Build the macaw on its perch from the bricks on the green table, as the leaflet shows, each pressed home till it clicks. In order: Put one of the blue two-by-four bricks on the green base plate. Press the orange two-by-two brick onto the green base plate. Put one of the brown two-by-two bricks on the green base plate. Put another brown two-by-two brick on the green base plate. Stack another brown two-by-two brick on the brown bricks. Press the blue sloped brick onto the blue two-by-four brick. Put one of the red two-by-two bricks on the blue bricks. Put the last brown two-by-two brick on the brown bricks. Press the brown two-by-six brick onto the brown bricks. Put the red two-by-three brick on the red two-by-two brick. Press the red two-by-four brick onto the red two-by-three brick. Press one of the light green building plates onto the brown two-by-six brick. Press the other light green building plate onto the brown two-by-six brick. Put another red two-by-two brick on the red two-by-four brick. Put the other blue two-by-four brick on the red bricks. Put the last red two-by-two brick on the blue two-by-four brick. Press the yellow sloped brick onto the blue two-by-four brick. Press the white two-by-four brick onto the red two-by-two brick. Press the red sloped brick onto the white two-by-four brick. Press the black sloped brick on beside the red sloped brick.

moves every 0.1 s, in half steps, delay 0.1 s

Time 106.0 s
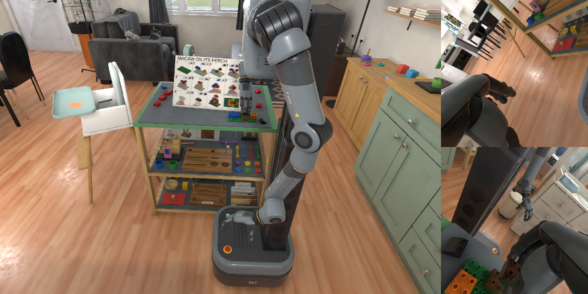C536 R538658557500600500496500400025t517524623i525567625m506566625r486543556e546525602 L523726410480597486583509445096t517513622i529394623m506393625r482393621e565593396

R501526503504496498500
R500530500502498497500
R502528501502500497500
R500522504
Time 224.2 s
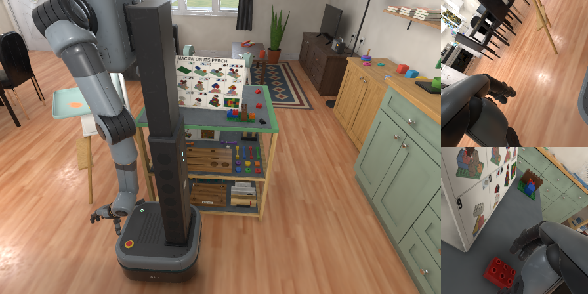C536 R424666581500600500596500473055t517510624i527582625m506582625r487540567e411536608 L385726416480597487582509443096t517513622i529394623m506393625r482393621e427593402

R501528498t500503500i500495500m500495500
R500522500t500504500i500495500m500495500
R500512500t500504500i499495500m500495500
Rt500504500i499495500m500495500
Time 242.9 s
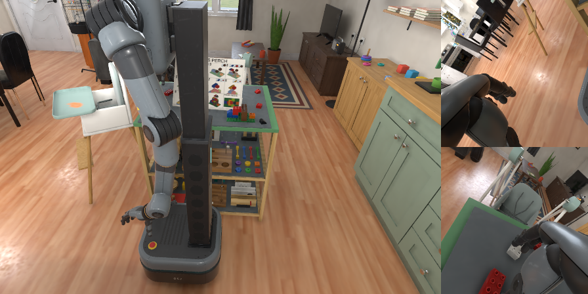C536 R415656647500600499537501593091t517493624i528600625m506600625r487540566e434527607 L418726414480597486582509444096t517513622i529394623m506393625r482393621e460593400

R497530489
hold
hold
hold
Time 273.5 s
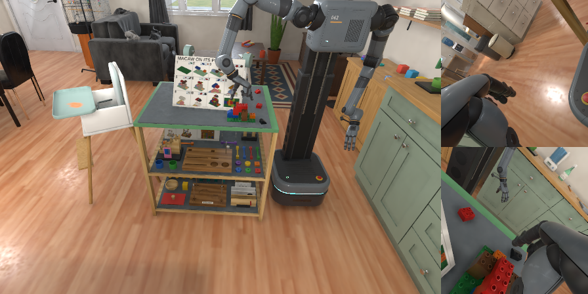C536 R531647567500600494600500496069t517487621i529601625m506544575r487540566e534530611 L724746602514597481553509584096t517513622i529394623m506393625r482393621e737613644

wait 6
R492492497t500511502i500499500
R480478494t500516502i499493500
R460458489t500518502i499491500
R443442485t500514501i499493499
R429428486t500512500i499493499
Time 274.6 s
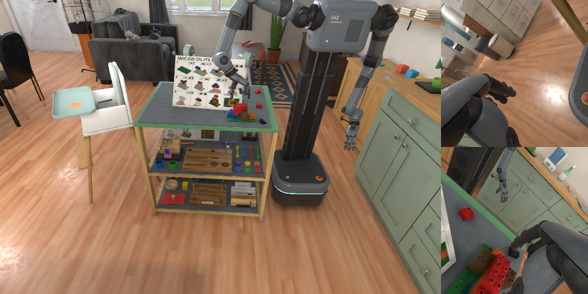C536 R527642566500600494600500496050t517502624i528593626m506544575r487540566e535528610 L724746602514597481553509584096t517513622i529394623m506393625r482393621e737613644

R419418489503502499500t500510499i499491499
R417414505t500503500i499490500
R419412524t500502500i499494500
R430420548500510500500t500501500i499495500
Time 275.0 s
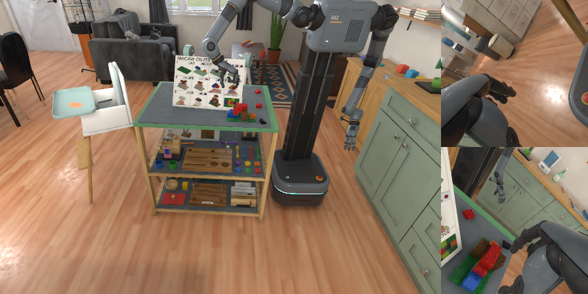C536 R510625564500600495600499495032t517514623i527582625m506544575r487540566e536525610 L724746602514597481553509584096t517513622i529394623m506393625r482393621e737613644

R438426565503522499500t500501500i499496500
R448434579503532499500t500498500i500499500
R454442585502538501500t500504499i499494499m500500499
R462452587502542501500t500501500i500499500m500499500
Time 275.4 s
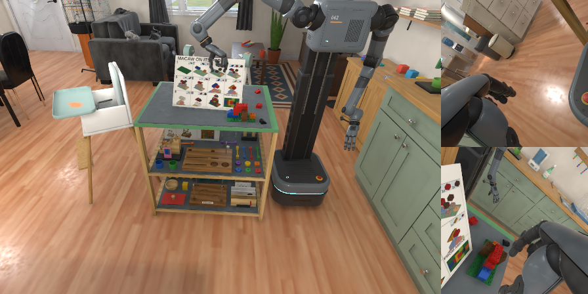C536 R497608577500600495598499481030t517514624i526577625m506544575r487540566e539517611 L724746602514597481553509584096t517513622i529394623m506393625r482393621e737613644

R466456587503546499500t500504500i499496500m500500499
R468460589501548498500t500500501i500502500m500500501
R470464590501550498500
R474472590503552499500t500499500i500502500
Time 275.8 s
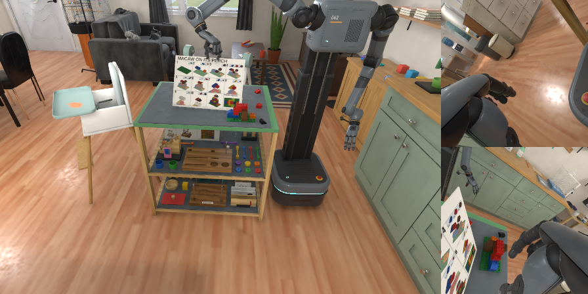C536 R489598596499600496586499450025t517517624i526574625m506544574r487540566e543511613 L724746602514597481553509584096t517513622i529394623m506393625r482393621e737613644

R478478592503554499500
R481486594502554501500
R485496592502556501500
R491508593503556499500
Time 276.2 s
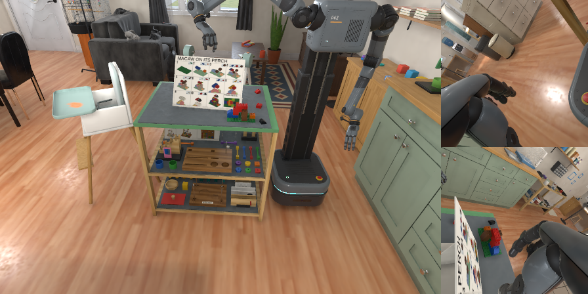C536 R484593615498600497560499420027t517516624i526576625m506544575r487540566e544510614 L724746602514597481553509584096t517513622i529394623m506393625r482393621e737613644

R496520589501556498500
R502534587501556498500
R507546580502556501500
R510556575502556501500
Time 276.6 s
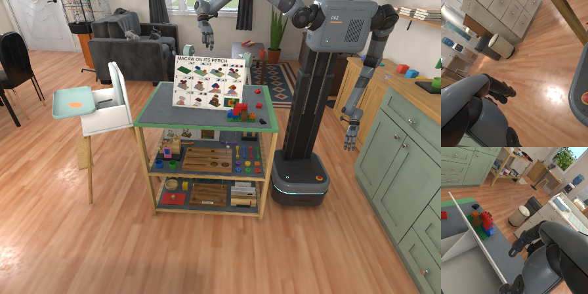C536 R483596635498600498522499402027t517516624i526576625m506544575r487540566e541514616 L724746602514597481553509584096t517513622i529394623m506393625r482393621e737613644

R511562568503556499500
R509570565501556498500
R505576560501556498500
R502582553502554501500
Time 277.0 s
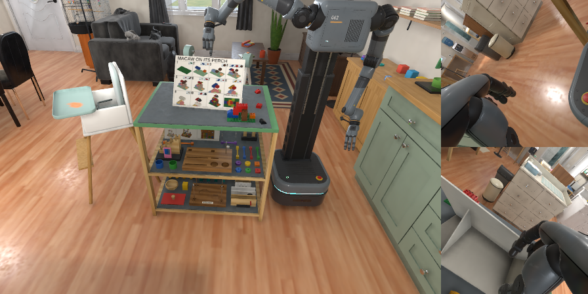C536 R484609651499600500479499402027t517516624i526576625m506544575r487540566e537522618 L724746602514597481553509584096t517513622i529394623m506393625r482393621e737613644

R500586549502554501500
R497590543501552498500e483558515
R494594539501550498500e487560513
R493598538502548501500e489564517
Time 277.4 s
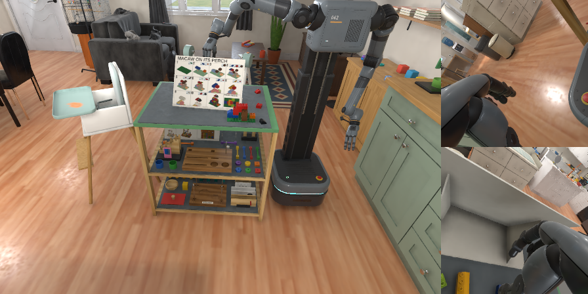C536 R484627662500600500443500418027t517516624i526576625m506544575r487540566e533534620 L724746602514597481553509584096t517513622i529394623m506393625r482393621e737613644

R491602530500546500500e492570516
R491600532502542501500
R490596527502536501500
R491582522500528500500
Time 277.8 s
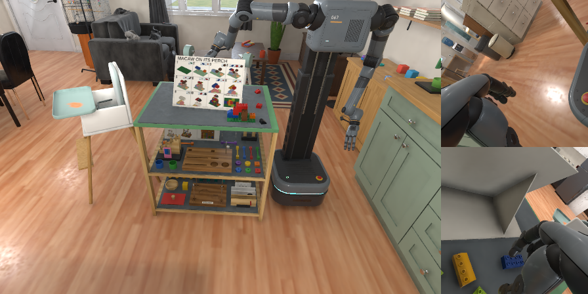C536 R482648670500600500419500442027t517516624i526576625m506544575r487540566e532549624 L724746602514597481553509584096t517513622i529394623m506393625r482393621e737613644

R491566518500520500500
R494546513502512501500
R498530503501506503500
R498514499
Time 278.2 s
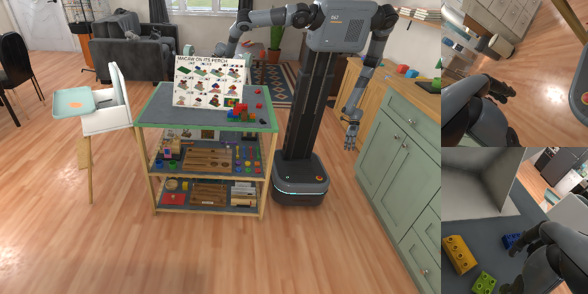C536 R481662675501600500410501456027t517516624i526576625m506544575r487540566e533561628 L724746602514597481553509584096t517513622i529394623m506393625r482393621e737613644

hold
hold
hold
hold
R507500497500504500500
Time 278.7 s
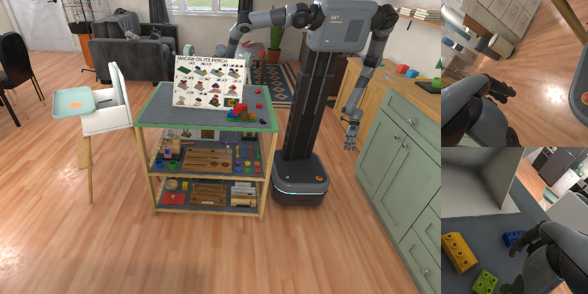C536 R480664675500600500410500457027t517516624i526576625m506544575r487540566e533562628 L724746602514597481553509584096t517513622i529394623m506393625r482393621e737613644

R514498497500510500500
R522496495500518500500
R528496494500524500500
R529512495501522498500
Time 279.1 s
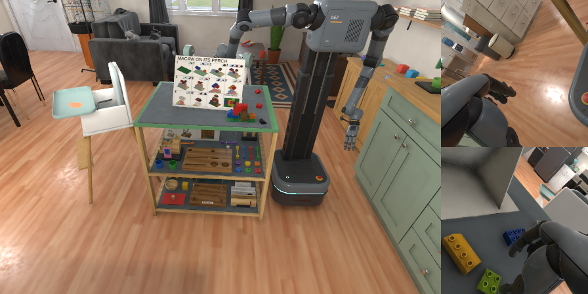C536 R483663675499600500407499464027t517516624i526576625m506544575r487540566e533559626 L724746602514597481553509584096t517513622i529394623m506393625r482393621e737613644

R522528495501516498500
R511536497
R503538499500502500500e504534500
R502528501
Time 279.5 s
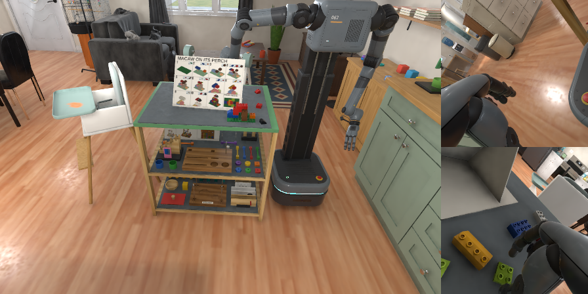C536 R487668674500600500403500475027t517516624i526576625m506544575r487540566e532559624 L724746602514597481553509584096t517513622i529394623m506393625r482393621e737613644

R500516500
R499506502
hold
hold
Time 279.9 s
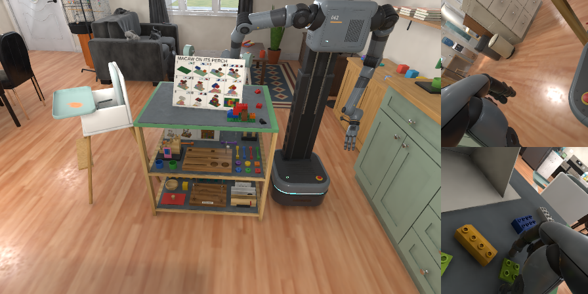C536 R487672674500600500403500475027t517516624i526576625m506544575r487540566e533563625 L724746602514597481553509584096t517513622i529394623m506393625r482393621e737613644

hold
Rt500506500i500496500
hold
Ri500496500
Rt500505500i499495500
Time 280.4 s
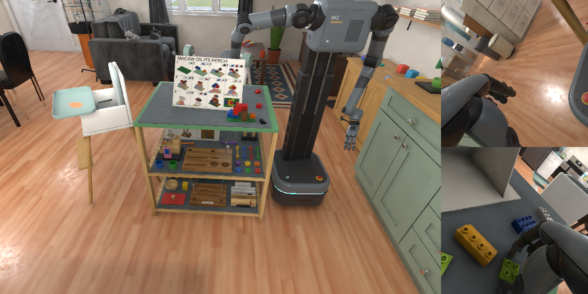C536 R487672674499600500403499475023t517520624i526575625m506544575r487540566e533563625 L724746602514597481553509584096t517513622i529394623m506393625r482393621e737613644

Rt500505500
Ri499495500
Rt500505500i499494500
Ri499493500
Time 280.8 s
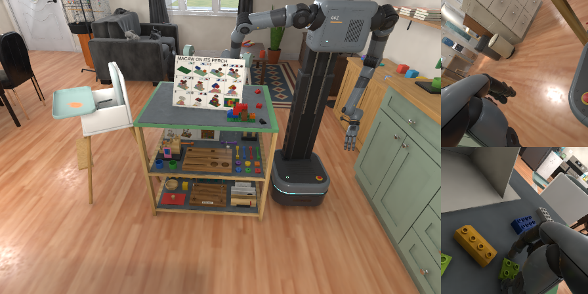C536 R487672674499600500403499475017t517525624i526574625m506544575r487540566e533563625 L724746602514597481553509584096t517513622i529394623m506393625r482393621e737613644

Rt500504500i499492500
Rt500504500i499491499
Rt500500499
Rt500504499i499491498m500500499
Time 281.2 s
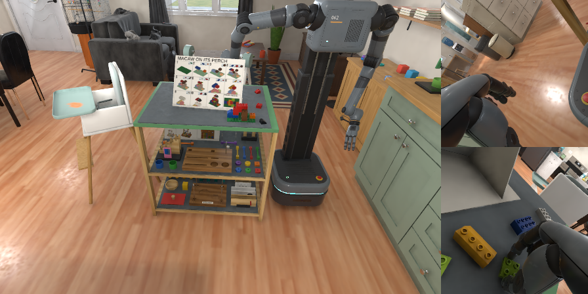C536 R487672674499600500403499475012t517529624i526571626m506544575r487540566e533563625 L724746602514597481553509584096t517513622i529394623m506393625r482393621e737613644

Rt501507498i499489497m500500497r500500497
hold
R501504503m500500497r500500497
R494504506m500500497r500500497
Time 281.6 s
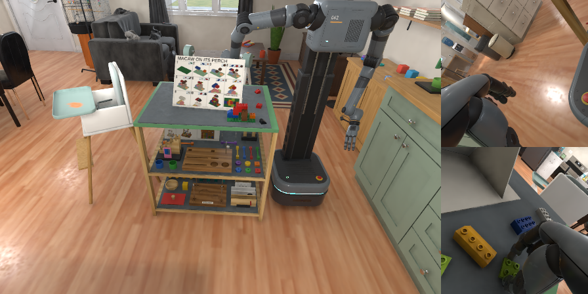C536 R487672674499600500403499475010t517530623i525569625m506544573r487540564e533563625 L724746602514597481553509584096t517513622i529394623m506393625r482393621e737613644

R483506508m500500497r500500497
R472504511m500500497r500500497
R468506510
R471508508m500500497r500501498
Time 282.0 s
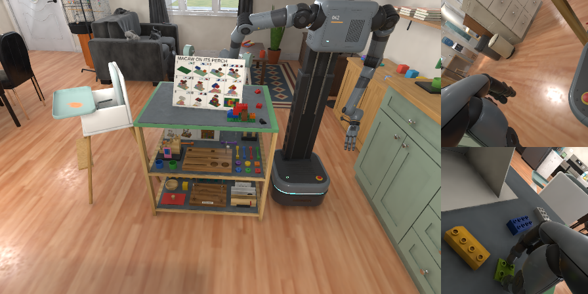C536 R483671675500600500403500475006t518530623i525561624m506544569r487540560e533565626 L725746601514597481553509584096t517513622i529394623m506393625r482393621e737613644

R483510504t499506499m500500497
R490510501i500498499r500501499
R496510500i500498500r500501499
hold
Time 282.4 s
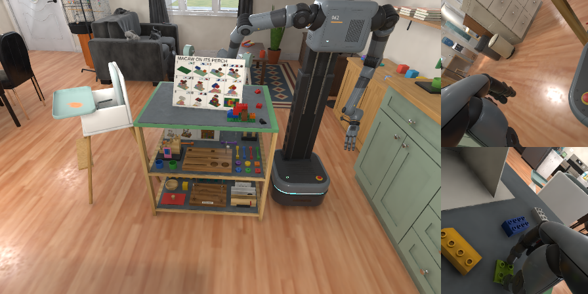C536 R481671676500600500403500475006t518530623i525561623m506544566r487542558e534566627 L725746601514597481553509584096t517513622i529394623m506393625r482393621e737613644

Rm500501499
Rt500503500i500499500
Rt500500499i500500499m500500501
Rt500499500i500501500m500499501
Rt500498500i500502500
Ri500503500
